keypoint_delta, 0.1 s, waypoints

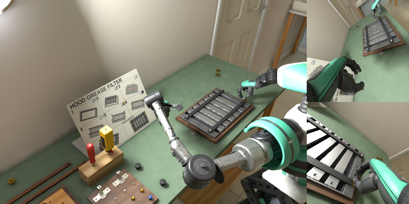R 529 929 1218, -3 100 1, -68 -2 74, 8, tips 18 40 120, 23 63 126, 7 63 125, -10 42 62, -22 40 56. L 56 838 922, -1 100 0, -33 0 -94, 30, tips 15 -24 124, 24 -69 125, 6 -69 125, -10 -40 66, -21 -39 60. Base. Camera 991, 1 62 78, 100 -1 0

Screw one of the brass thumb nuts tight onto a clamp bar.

R501505500524500477482499522t496476504i501508500m500508500r500500503l500500503 L500500500499499496502499505t500500501i500501500m500500500r500500500l501501499 B500499500
